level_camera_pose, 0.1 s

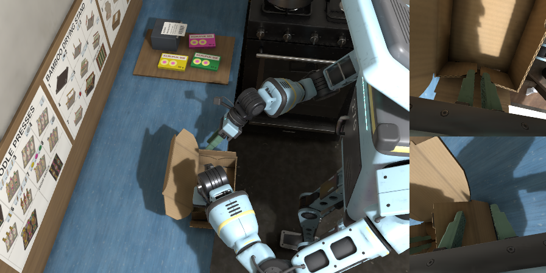R 3 1154 744, -65 69 -32, 9 49 86, 43. L 6 1183 510, -1 100 0, 99 1 -12, 12. Base. Camera 2048, -1 83 56, 100 1 0
R501789436435569468509549586043 L502796377499600500599501488012 B500500500

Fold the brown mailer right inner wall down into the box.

R499792431436567464509554584044 L502799377500600500599500489013
